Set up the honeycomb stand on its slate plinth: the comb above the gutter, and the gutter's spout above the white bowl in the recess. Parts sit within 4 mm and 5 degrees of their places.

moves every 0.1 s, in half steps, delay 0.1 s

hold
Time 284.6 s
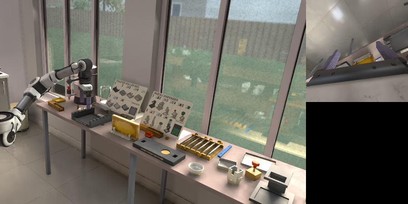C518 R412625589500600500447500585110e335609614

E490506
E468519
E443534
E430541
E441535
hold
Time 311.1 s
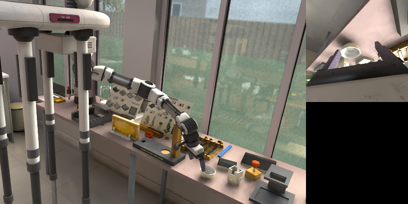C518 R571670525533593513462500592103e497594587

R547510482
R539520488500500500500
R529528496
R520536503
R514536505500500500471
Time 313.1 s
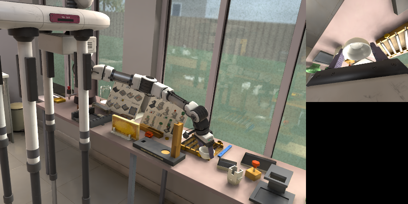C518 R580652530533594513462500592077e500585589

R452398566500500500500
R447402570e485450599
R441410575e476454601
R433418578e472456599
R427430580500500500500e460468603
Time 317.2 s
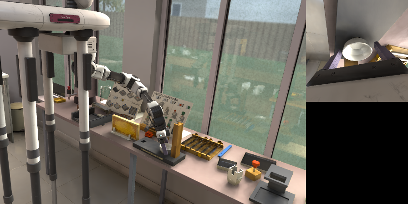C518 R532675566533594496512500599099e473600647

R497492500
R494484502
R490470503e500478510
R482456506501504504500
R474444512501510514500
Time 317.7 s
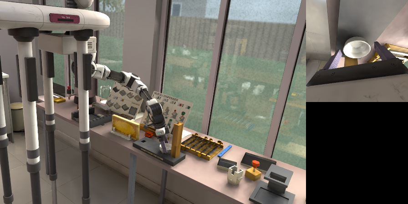C518 R531670567533594496512499599099e472598648

R469438526505514526464
R466436548509520538500
R465438569513526548500
R461444592515530554500e498432517
R461452607519532556500
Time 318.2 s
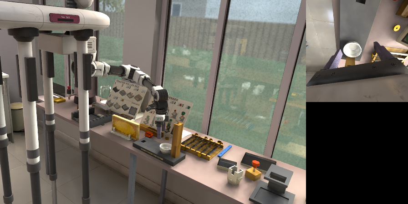C518 R523655578504600500529499596089e472585653

R461464624522530556500
R461476632525530554500
R462496636527530550500
R464516635529530548500
R466536631531526544500
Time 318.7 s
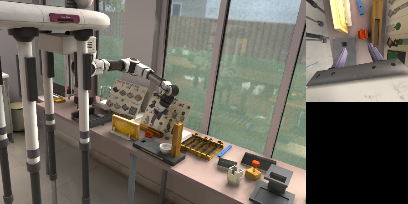C518 R513649610463590525554499584063e471574656

R471548624530524540500
R474558612527518532500
R476562598525514526500
R482558576518508517500e537466470
R488548554510504510500
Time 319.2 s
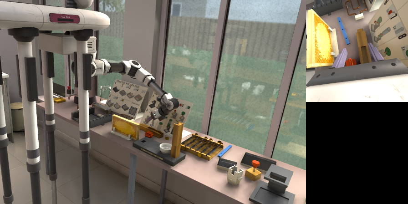C518 R506662638446567550567499574063e472578654

R495528534
R495520516
R499510508
R500504503
hold
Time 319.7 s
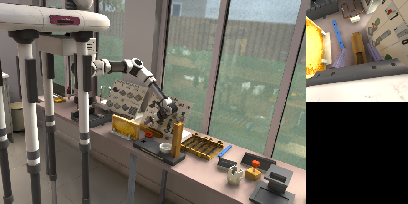C518 R505668645444564552568499574063e476575651

hold
R498506501
R497514502
R494528505
R493540508
R492546509500502500500
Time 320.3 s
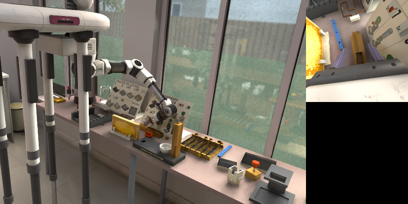C518 R504670645444564552568499574063e476577651

R490544507500502500468
R492534506
R495522504
R498510501e505504496
R498504501e505498496
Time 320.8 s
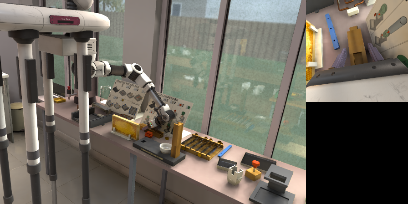C518 R502680647445564553568499573061e475583650

hold
hold
hold
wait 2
R500492500
R502484499500502500500
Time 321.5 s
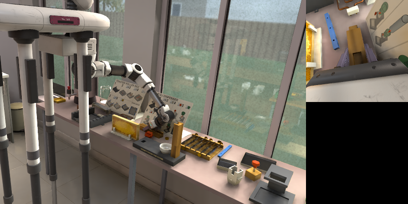C518 R502680647445564553568499573043e476583650

R502466499498508497500
R503450498495514494500
R502432493490526490500
R503424488484538489500e470412527
R504420479480548487500
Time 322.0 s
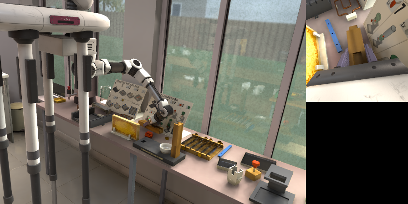C518 R502671647453568556575498566043e472574654

R503422470476554485500
R502426463473556488500
R500434457471556492500e439428529
R500440453471556494500
R502446449472558496500e429474536
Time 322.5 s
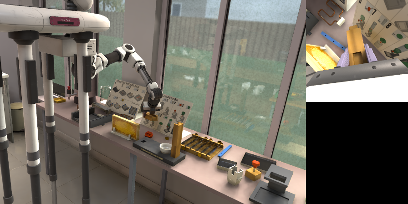C518 R503652639487584553597499524043e459552662

R500454447470558500500e429496536
R503458448470556503500e438492527
R505464446471556504500e452484516
R505470446472558509500e461494514
R503476448472558513500e474500509
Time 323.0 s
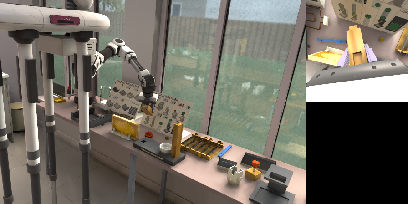C518 R503640623510596527595499469043e442546670

R503484450474558515500
R504490452475558516500
R504492452477558520500
R501498454480558523500
R500502457482558523500e540528490
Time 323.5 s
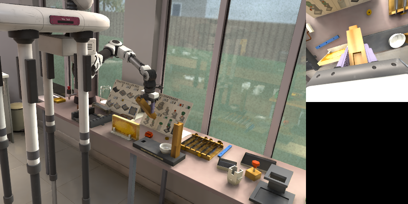C518 R504637612503600503571500430043e441550671

R498508461484558525500e546532488
R497512462488558527500e559530478
R494518465489558528500e564530472
R492520466492558529500
R492524469497558530500
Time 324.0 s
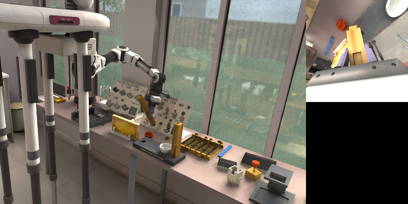C518 R503640601476597495522500402043e457560665

R490528473500558530500
R489532476503558530500e575522446
R489534478504558529500e576506435
R490536483508558527500e574508429
R490538490511556524500e565522431
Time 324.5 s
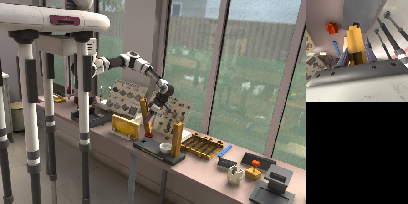C518 R501648595453587515471500404043e476565650

R494536495511550522500e553526440
R495532496510542517500e542524449
R499522498508528511500e530518460
R498514501506518508500e518508474
R501504502e507502490
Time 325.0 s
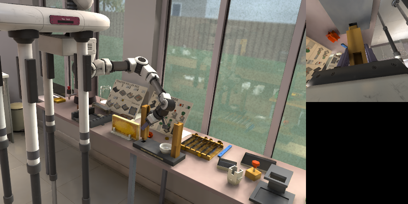C518 R499655594450577539439501421043e485570640

hold
R500498500
hold
hold
hold
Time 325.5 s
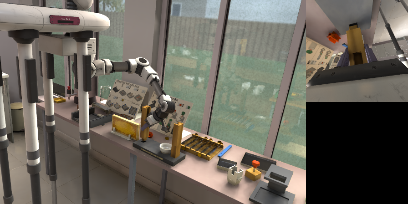C518 R499656594450576541437500423043e486571639

R499500498502502499500
R497504500
R497510500
R497514500
R500518500
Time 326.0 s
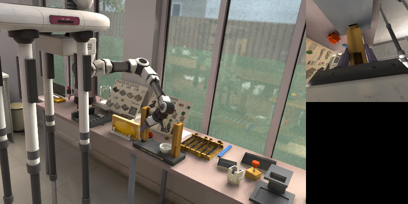C518 R499658594451576542436501423043e486571638

R500520500
R500522500
R500526500
R500532500500500500500e506512491
R500534500e504516492
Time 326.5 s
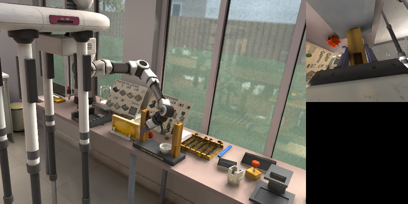C518 R499663594450576543436501423043e487575637

R500530500e502512496
R500532500e500518497
Re498516501
hold
hold
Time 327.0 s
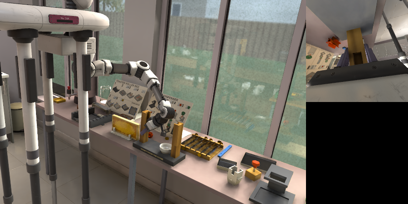C518 R499663594449575543436500423043e487576636

R497524500
R497516500499500496522
R497508500
R497502500
hold
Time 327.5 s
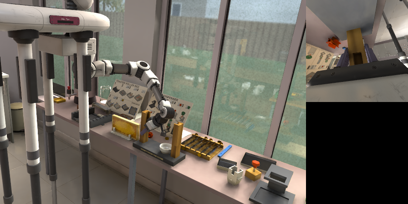C518 R499664594450575543436501423052e487576636

R500496500
R500498500499500498500
R502498499
R503494498
R508488494
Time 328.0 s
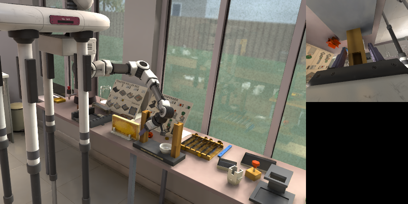C518 R499663594451576542436501423065e487575637

R513476490500498500500
R518464487499496498500e507476492
R520458487498486497500
R523456490496474495500
R521458502494460492500
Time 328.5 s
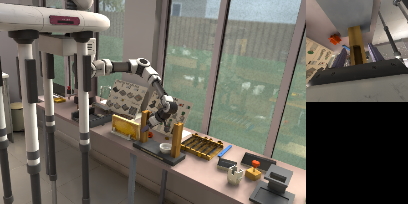C518 R503654591449578536443501418065e487571637

R521460512492450489504e466482548
R525460526490440487500e453474560
R528454537492436486500e445472564
R527446550494436485500e437468565
R525438556495436484500e426466568
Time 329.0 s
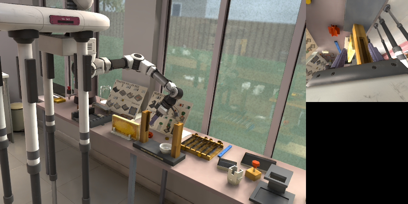C518 R509644596447585507486499401069e478566649

R522434566498436484500e423462563
R517432572500436483500e415456559
R509434578502436483500e404450555
R499434581504436485500e399450549
R488434584506438485500e391448542
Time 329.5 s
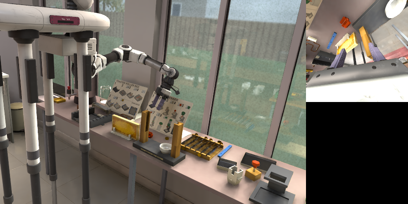C518 R513627614465592480541496409069e457555664

R481438587506438485500e384448535
R469446591509436486500e379456529
R457452592510436487500e370480527
R445460594512438489500e367488520
R437466595512438489500e367502513
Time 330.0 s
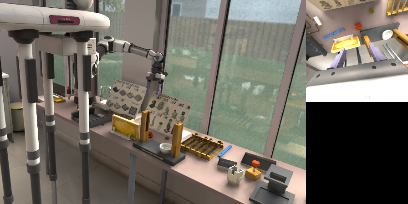C518 R506613637491596475583493445069e427544673

R425474597516438491500e363496501
R417484595517438492500
R410494593516440495500e370506483
R406500591515442496500e376510475
R400510590516442498500e388498464
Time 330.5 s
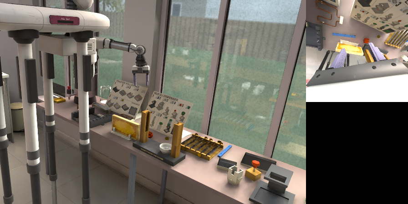C518 R483608664510599490599490500069e386545671

R399518589516444501500e399482456
R398526584516446501500e411488455
R397532583514446502500e417512460
R396538581515446504500e425532467
R396544578514448505500e439528469
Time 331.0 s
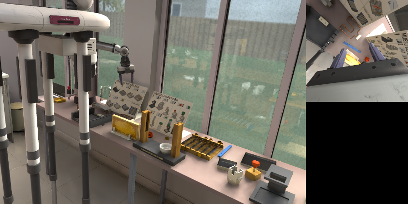C518 R459614684511599507590487542069e366544662

R399550576513450508500e453512470
R402556576513454508500e464508475
R405562574513462508500e470514480
R408566574512472509500e475522486
R411572572513484510500e481528492
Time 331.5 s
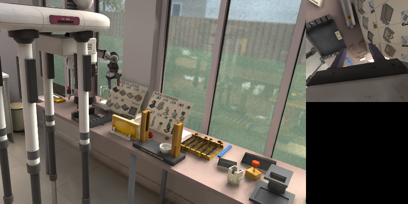C518 R432630705498598521566485573069e353550655

R417576573513492510500e485534496
R421582572513498510500e487542500
R427586570513500510500e494544505
R435588567513502510500
R446588561513502510500
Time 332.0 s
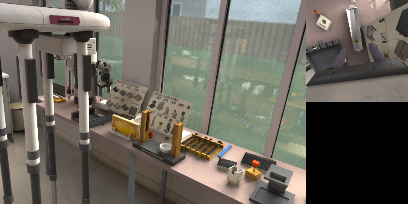C518 R413648721490595531565483574069e350558655

R455584554511502512500
R466576545511500512500
R478560534510502507500
R487546522508502507500
R494528515e513516510
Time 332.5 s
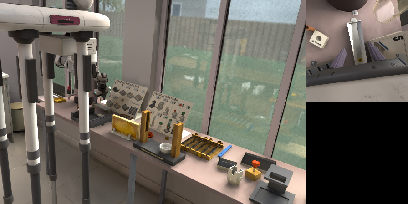C518 R404667733483590539567482572069e352571658

R497518510504500502500e507504510
Re501500504
hold
hold
R500500500
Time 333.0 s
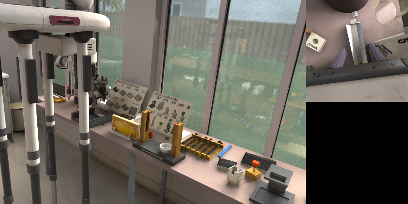C518 R403670735481589541568481571069e354573659

hold
R500506503
R498512504
R499524508
R498532511500502500500
R500538513
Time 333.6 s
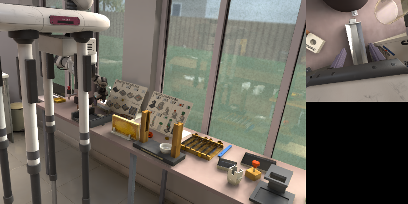C518 R403674736481589541568481571069e355575660

R497536512500502500474
R497528510
R498516507
R500508503
hold
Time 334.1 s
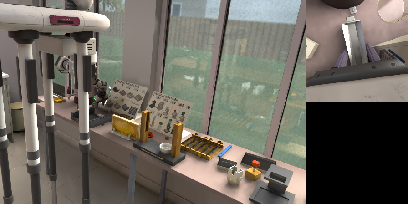C518 R402681739482589541569481570048e357581661

hold
R500494500
R502486499500500500493
R507466492500500500504
R515446484
R527424470
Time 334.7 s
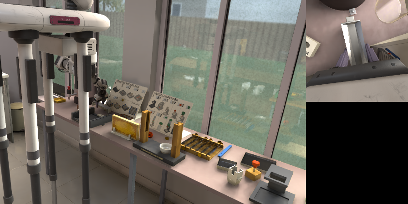C518 R403677737482589541569481570048e356579661

R540412457
R552408443e492434493
R558406434e499434496
R563408427500500500500e506438498
R565412423e509442498
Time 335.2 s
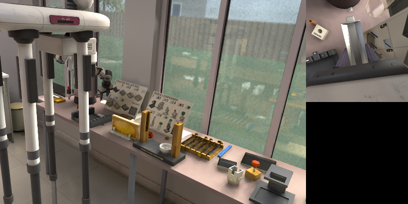C518 R415654724482589542569481570048e354565659

R567414422
R568416421
R570420417
R573424415e535456514
R574430412e543456518
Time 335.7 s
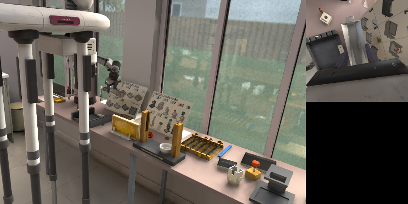C518 R432633704482589542569481570048e358552660

R574434409e553458520
R575438406e558466524
R575440406e566468525
R576446405499500498500e578470527
R578452401e588472527
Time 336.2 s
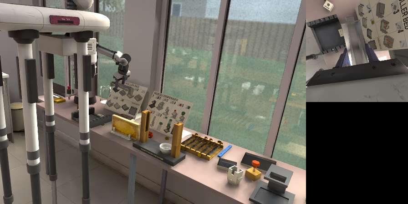C518 R450617681482589542568481570048e372542665

R579458398e599474525
R579462395497500500500e610476523
R578468394496498498500e618476517
R579474393498498497500e626478508
R578480391e630480500
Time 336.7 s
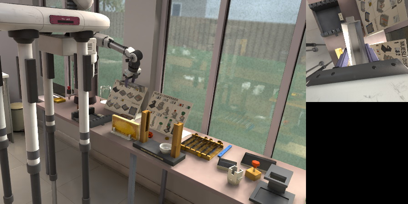C518 R471607652482590541567481571048e404534671

R578486391499498498500e638494494
R575492391e642524496
R574500389496498498500
R574506389498498497500
R571512389
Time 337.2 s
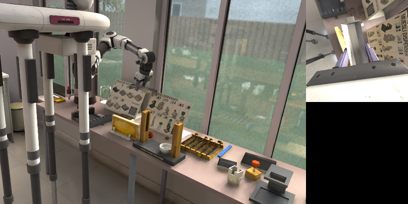C518 R489605627483590540566481573048e433536669

R570520387499498498500
R570526390498498497500e618516434
R567530392498498497500e609518428
R562534396498498497500e597524427
R555538403498498497500e583518425
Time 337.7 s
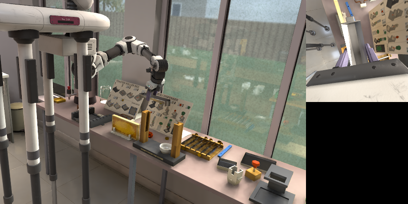C518 R506611598483591539564480574048e466540653

R549540416498496497500e567514429
R539534433e551516444
R527528450498498497500e537520460
R517520470e522514476
R511512484499498498500
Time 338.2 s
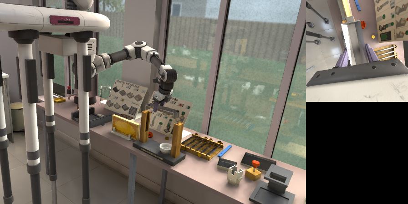C518 R516620580484591538562479576048e482545636

R505504494
hold
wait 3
R500500500
R503504500497500500500
R503510500
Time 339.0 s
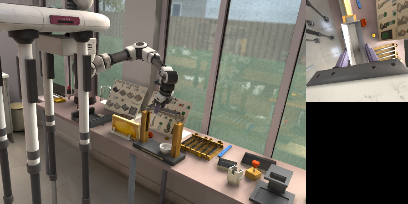C518 R517622579484592537561480576048e484546635

R503512500498500501500
R500514500
R498514501
R494510505
R490506507
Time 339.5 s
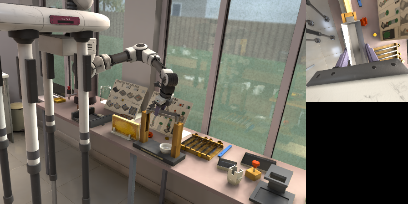C518 R518625579484592536561481577048e484548635

R490504507
R494506505501500502500
R498512504502500503500
R500516500505500506500
R503522498505500506500
